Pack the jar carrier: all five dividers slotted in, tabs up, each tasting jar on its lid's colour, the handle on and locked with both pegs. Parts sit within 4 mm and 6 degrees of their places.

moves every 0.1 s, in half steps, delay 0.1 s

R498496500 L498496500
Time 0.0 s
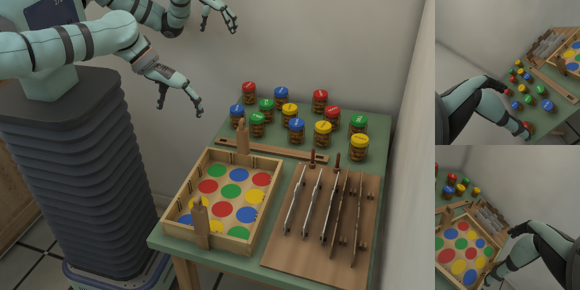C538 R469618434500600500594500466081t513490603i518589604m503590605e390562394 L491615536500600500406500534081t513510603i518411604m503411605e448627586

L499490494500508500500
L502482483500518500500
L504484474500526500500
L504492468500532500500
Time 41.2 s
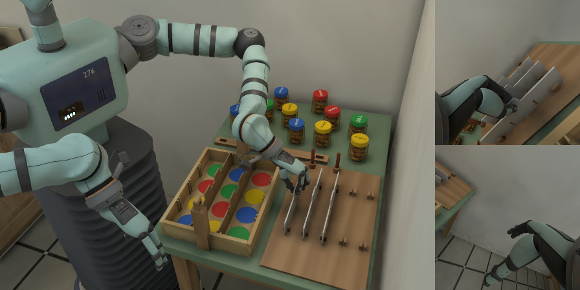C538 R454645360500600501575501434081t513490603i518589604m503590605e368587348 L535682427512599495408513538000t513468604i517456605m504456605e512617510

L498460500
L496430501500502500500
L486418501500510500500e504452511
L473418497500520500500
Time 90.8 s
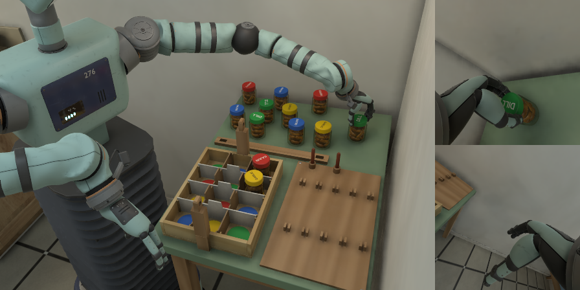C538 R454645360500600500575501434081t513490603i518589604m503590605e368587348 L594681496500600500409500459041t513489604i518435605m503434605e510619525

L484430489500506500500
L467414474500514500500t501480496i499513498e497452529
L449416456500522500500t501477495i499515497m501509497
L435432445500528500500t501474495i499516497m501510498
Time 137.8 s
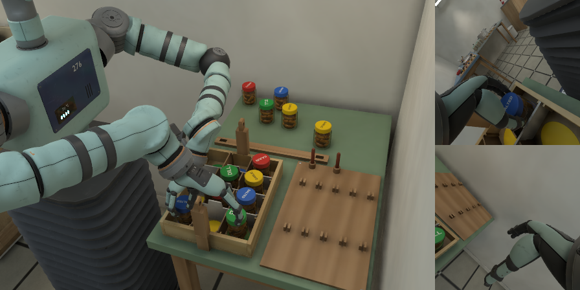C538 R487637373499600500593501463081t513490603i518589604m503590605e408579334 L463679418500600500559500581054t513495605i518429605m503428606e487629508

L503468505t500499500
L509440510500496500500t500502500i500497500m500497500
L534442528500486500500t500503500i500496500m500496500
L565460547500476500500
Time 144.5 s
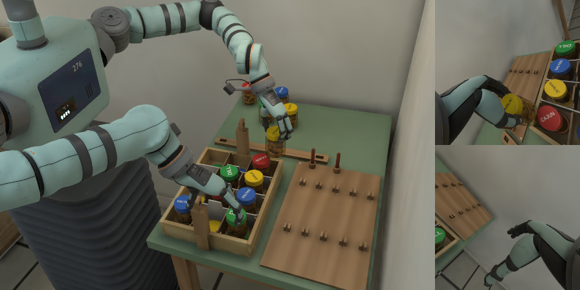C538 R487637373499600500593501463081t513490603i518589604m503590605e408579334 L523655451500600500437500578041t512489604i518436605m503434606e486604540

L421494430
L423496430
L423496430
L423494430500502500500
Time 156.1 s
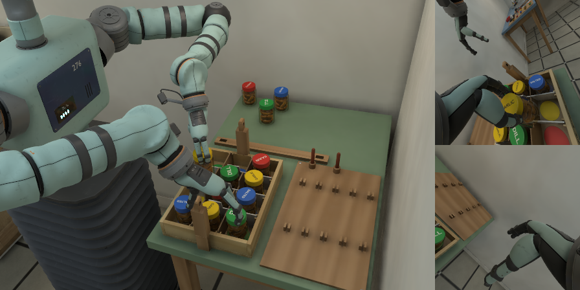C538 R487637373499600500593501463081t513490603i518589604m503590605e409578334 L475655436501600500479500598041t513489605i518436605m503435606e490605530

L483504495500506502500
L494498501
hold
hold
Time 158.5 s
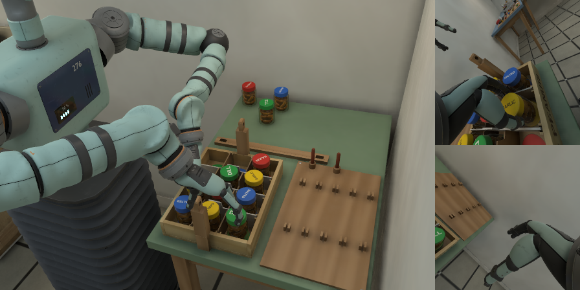C538 R487637373499600500593501463081t513490603i518589604m503590605e409579334 L470678434500600500485500599051t513494605i518430605m503430606e487622527

L498494502t499500500
L499466504t500499500
L503432509500498500500
L510416524500496500500
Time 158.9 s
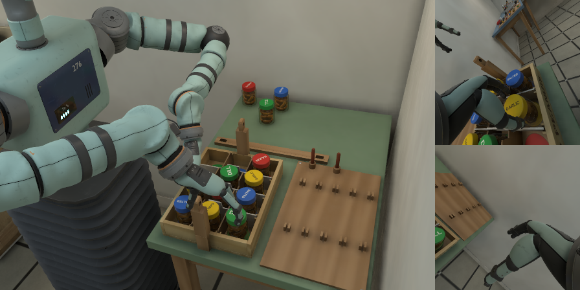C538 R487637373499600500593501463081t513490603i518589604m503590605e409579334 L470673435500600500485500599054t513495605i518428605m503427606e487620527

L521414542500494500500t500502500i500497500m500498500
L534424563500490500500t500503500i500496500m500496500
L544438578500488500500t500503500
L549454585500486500500
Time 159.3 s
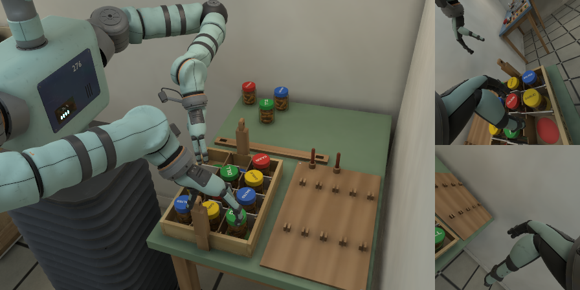C538 R487637373499600500593501463081t513490603i518589604m503590605e408579334 L476656445501600500479500598059t513496605i518425605m503425606e487605538

L550466588500486500500
L551478592502486500500
L553484592502486500500
L554488590500484500500
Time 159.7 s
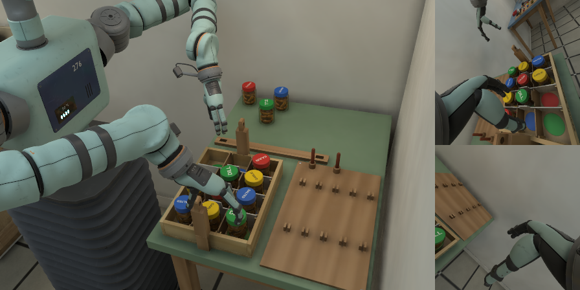C538 R487637373499600500593501463081t513490603i518589604m503590605e408579334 L488650465501600500468500595061t513497605i518424605m503423606e476593557

L554492590500484500500
L553496592502486500500
L553496592502486500500
L553498592500484498500
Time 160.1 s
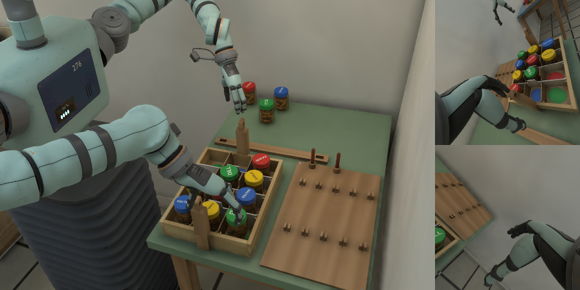C538 R487637373499600500593501463081t513490603i518589604m503590605e409579334 L500649486500600500458500591061t513497605i518424605m503423606e462584569

L553502592500484498500
L551504592502486500500
L552506590502486500500
L552512590500486498500
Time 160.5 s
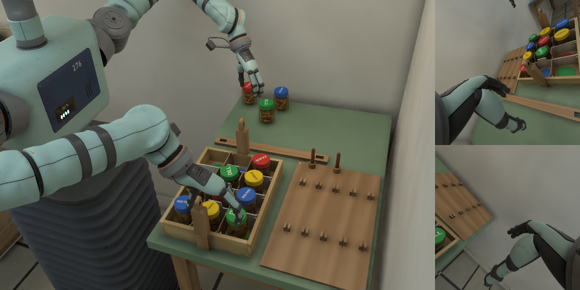C538 R487637373499600500593501463081t513490603i518589604m503590605e409579334 L513650506500600500447500585061t513497605i518424605m503423606e453579573

L552518588500486498500
L547534581502486500500
L539552569502488500500
L522572540
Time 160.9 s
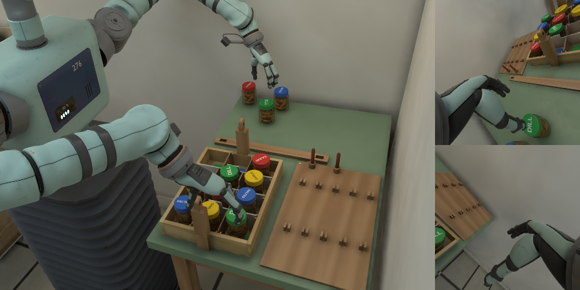C538 R487637373499600500593501463081t513490603i518589604m503590605e409579334 L524657525500600499438500579061t513497605i518424605m503423606e452580574

L506582513
L498566500e524534492
L496542497e515516492
L496518497e509508495
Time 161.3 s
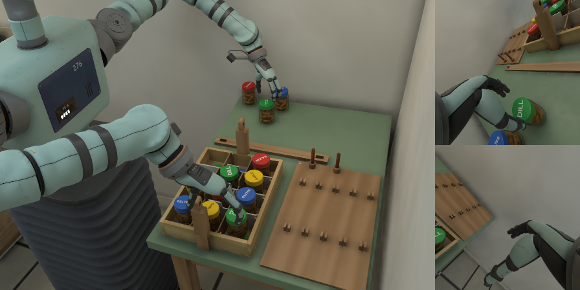C538 R487637373499600500593501463081t513490603i518589604m503590605e409579334 L527672529500600500437500578061t513497605i518424605m503423606e457588573

Le504508499
hold
L496498499
hold
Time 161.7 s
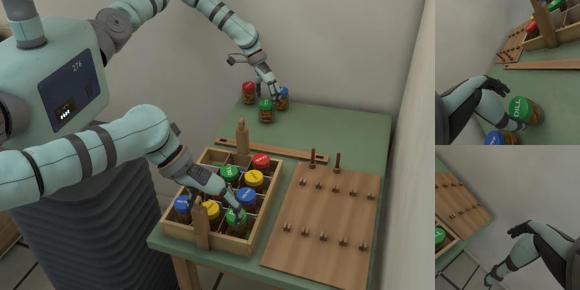C538 R487637373499600500593501463081t513490603i518589604m503590605e409579334 L526674529500600500437500578061t513497605i518424605m503423606e458590573

hold
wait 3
L496494497
hold
hold
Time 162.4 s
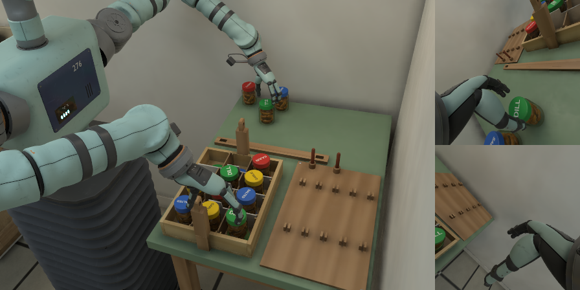C538 R487637373499600500593501463081t513490603i518589604m503590605e409579334 L526674528500600500437500578061t513497605i518424605m503423606e458589573

hold
L496516499500498500500t500495500i500505500m500505500
L494534499
L496530499t500495500i500505500
L496516499t500496500i500505500m500505500
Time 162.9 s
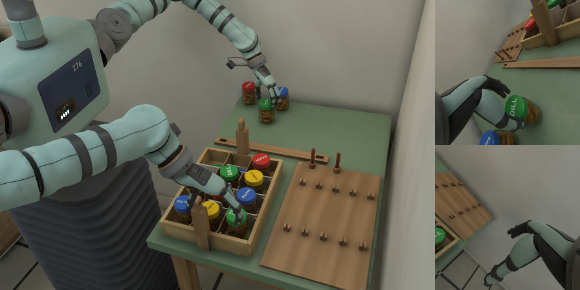C538 R487637373499600500593501463081t513490603i518589604m503590605e409579334 L526678528500600500436500577054t513494605i518428605m503427606e459592572

L496504497t500496500i500505500m500505500
Lt500496500i500505500m500505499
Lt500501500i500505500m500506499
Li500505500m500503500
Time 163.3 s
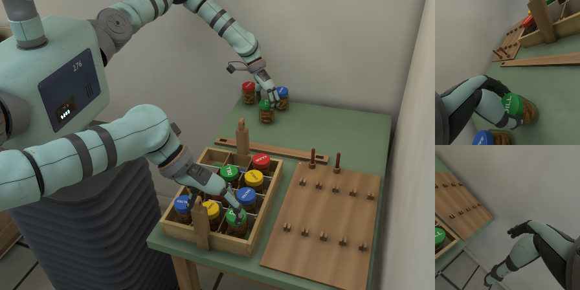C538 R487637373499600500593501463081t513490603i518589604m503590605e409579334 L526681528500600500437500577045t513491605i518433605m503432606e459593572

Lt500491499m500502499
Lt501480497i499509498m500504499
Lt502472495i499514497m500507498
L498496500t502475495
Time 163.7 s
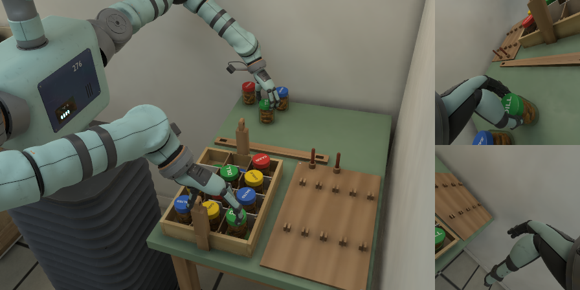C538 R487637373499600500593501463081t513490603i518589604m503590605e409579334 L526681528500600500437500577043t513490604i518435605m503434605e459593572

Lt502474494i499517496m501510498
hold
L494494497
L478478484500508498500
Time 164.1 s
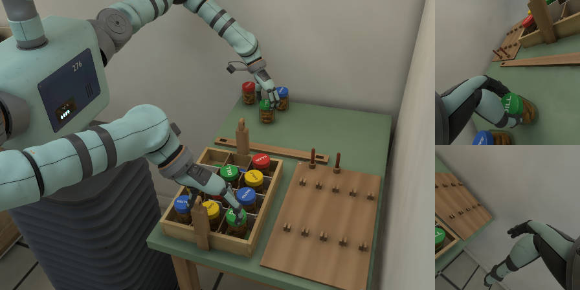C538 R487637373499600500593501463081t513490603i518589604m503590605e409579334 L526681528500600500437500577041t513488604i518435605m503434605e459593572

L461460465500516498500
L444454448500522500500
L430458435500526500500
L424462431500530500500
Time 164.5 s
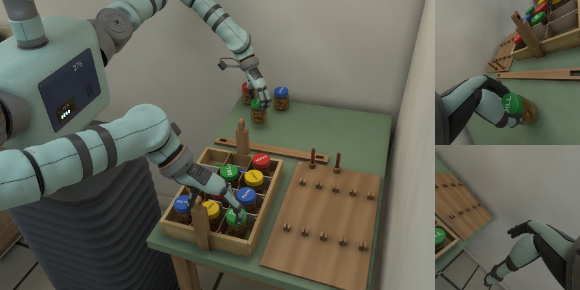C538 R487637373499600500593501463081t513490603i518589604m503590605e408579334 L517674520501600500447500585041t513488604i518435605m503434605e457588573

L424464431500530502500
L424464431500530502500
L427466427500530502500
L430466423500532500500
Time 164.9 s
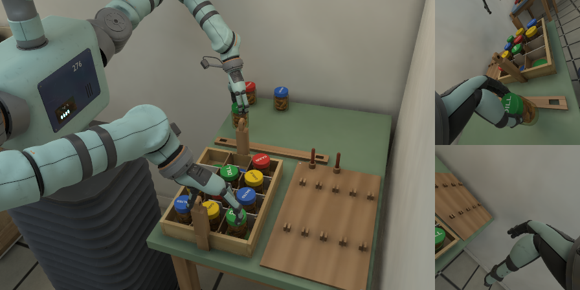C538 R487637373499600500593501463081t513490603i518589604m503590605e409579334 L500667504501600500468500595041t513488604i518435605m503434605e454584574

L434466420500532500500
L441466415500532502500e538512478
L450466410500530502500
L463466405500528500500
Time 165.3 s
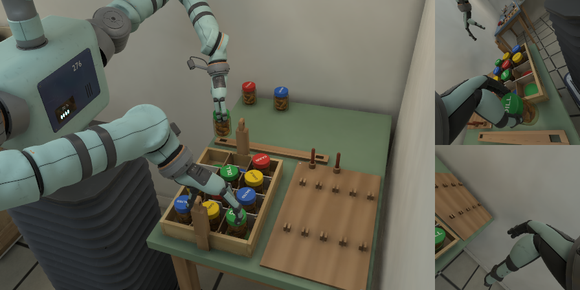C538 R487637373499600500593501463081t513490603i518589604m503590605e409579334 L487660487501600501491499600041t513488604i518435605m503434605e459585571

L475472405500528500500
L484484424498522500500
L488498449498514500500
L492500476
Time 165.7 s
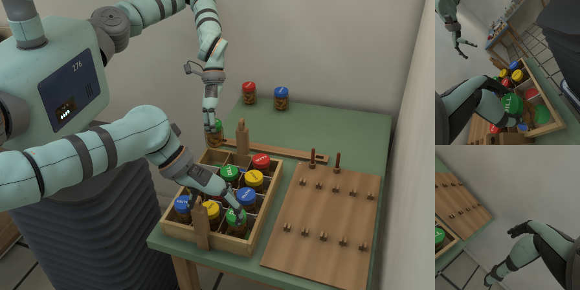C538 R487637373499600500593501463081t513490603i518589604m503590605e409579334 L483656468501600501509499600041t513488604i518435605m503434605e472591561

hold
hold
hold
hold
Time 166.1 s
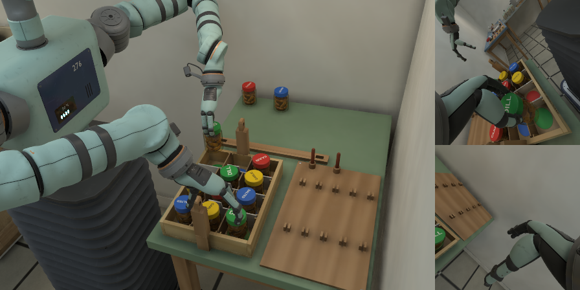C538 R487637373499600500593501463081t513490603i518589604m503590605e408579334 L482656467501600500511500599041t513488604i518435605m503434605e475593558

hold
L498498500
L500498500
hold
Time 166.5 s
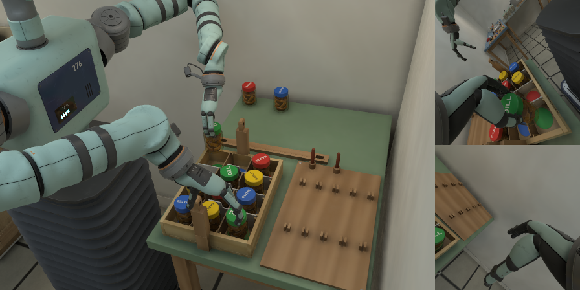C538 R487637373499600500593501463081t513490603i518589604m503590605e409579334 L482657467501600500511500599041t513488604i518435605m503434605e475593559

hold
L494532499
L492568501
L496580501
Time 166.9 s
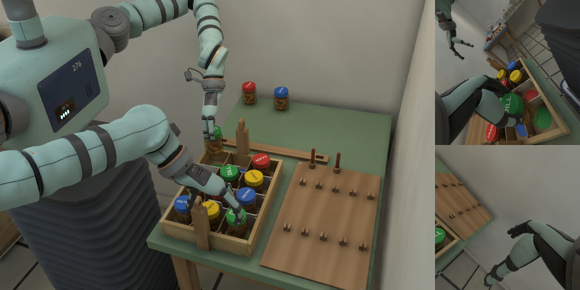C538 R487637373499600500593501463081t513490603i518589604m503590605e409579334 L482662467501600500511500599041t513488604i518435605m503434605e475595558

L496574501
L496554501500500500500
L498530500t501481497i500513498m500507499
L498512500t500493500i500504500m500503500
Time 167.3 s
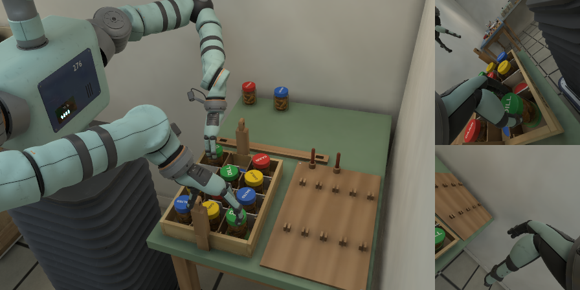C538 R487637373499600500593501463081t513490603i518589604m503590605e409579334 L482677467500600500511500599041t513488604i518435605m503434605e476605556

L496502499t500501500i500499500m500499500
Lt500501500i499499500
Lt500501500i499498500m500498500
Lt500501500i500498500m500497500
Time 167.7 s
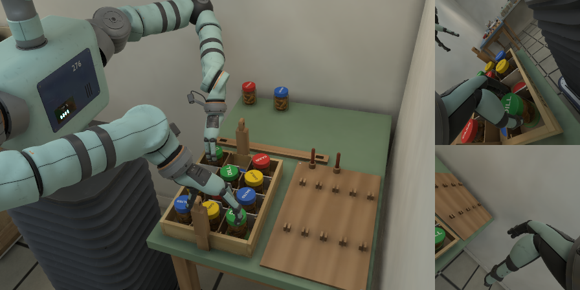C538 R487637373499600500593501463081t513490603i518589604m503590605e409579334 L482678467500600500511500599045t513491605i518434606m503433606e476606556

Lt500505500i500494500m500494500
Lm500496500
L498494502t500502500
L501468508500498500500
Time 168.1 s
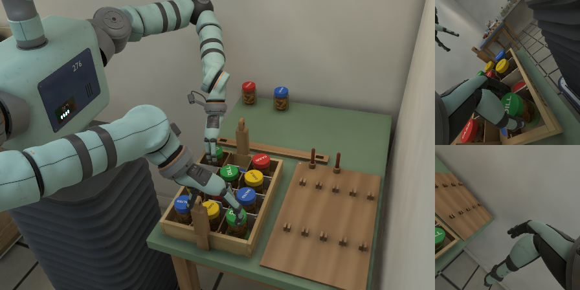C538 R487637373499600500593501463081t513490603i518589604m503590605e409579334 L482679467500600500511500599055t513495605i518428606m503428606e476606556

L503438517500492500500t500502500i500496500m500497500
L509440542500482500500t500503500m500496500
L517458568500470500500
L523476581500464500500
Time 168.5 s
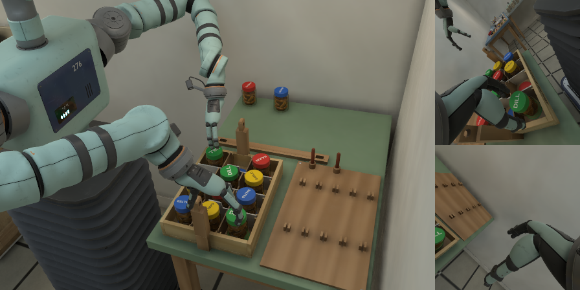C538 R487637373499600500593501463081t513490603i518589604m503590605e409579334 L484668474500600500500500600060t513497605i518425606m503425606e472598561

L525488581500464500500
L530496576500464500500
L537498571500462500500
L541498568500462500500
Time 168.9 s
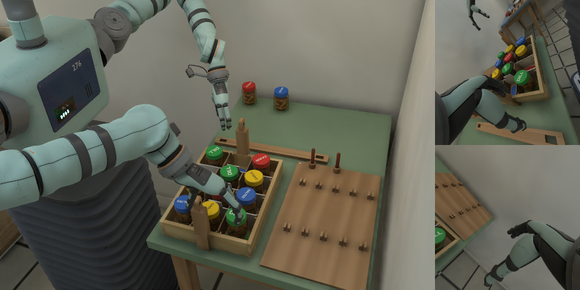C538 R487637373499600500593501463081t513490603i518589604m503590605e409579334 L491666491500600500472500596061t513498605i518424606m503424606e460588571

L546498566502464500500
L548498565502464500500
L550496563500464498500
L551496559500464498500
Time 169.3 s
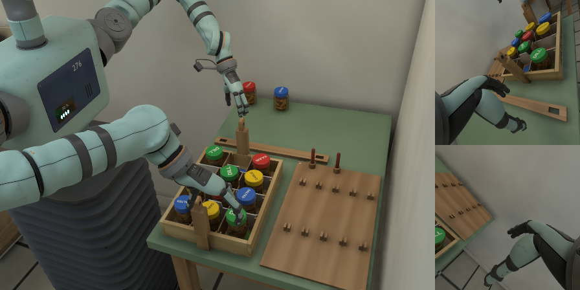C538 R487637373499600500593501463081t513490603i518589604m503590605e409579334 L501666506500600500446500584061t513498605i518424606m503424606e453582574

L553496560500462500500
L555496558500462500500
L557498556502464498500
L557498556502464498500
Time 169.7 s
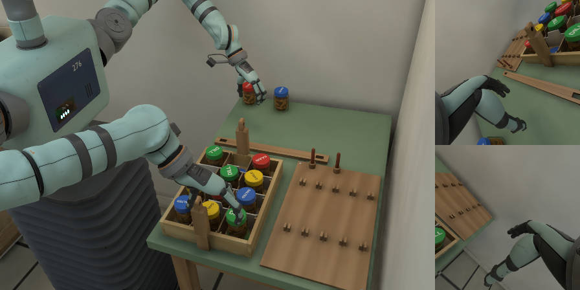C538 R487637373499600500593501463081t513490603i518589604m503590605e409579334 L514666519500600499424500565061t513498605i518424606m503424606e451581575

L555496556500462500500
L555496556500462500500
L557498556502464498500
L557500556502464498500
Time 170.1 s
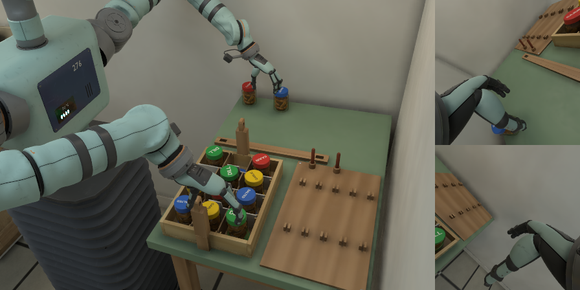C538 R487637373499600500593501463081t513490603i518589604m503590605e409579334 L527667532499600499409500541061t513498605i518424606m503424606e453583574

L557502556500462498500e524518490
L552510551500466498500e529520487
L546520542502472498500
L526528525502482498500
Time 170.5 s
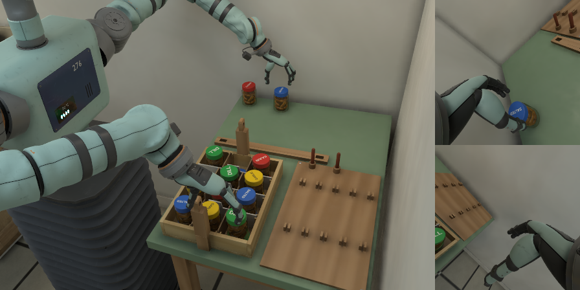C538 R487637373499600500593501463081t513490603i518589604m503590605e409579334 L539669544500600499401500516061t513498605i518424606m503424606e457586573

L507528507
L498516500
hold
L496496497500500500500
